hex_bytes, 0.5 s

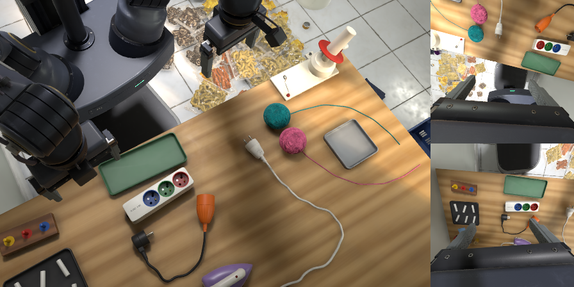R -178 638 188, 0 100 0, 76 0 65, 110. L 79 630 444, 0 100 0, -76 0 -65, 110. Camera 960, 7 93 37, 100 -8 0

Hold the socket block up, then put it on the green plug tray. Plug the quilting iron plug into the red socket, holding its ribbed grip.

7D08469C869495CACE696A067A2B8180F623838776
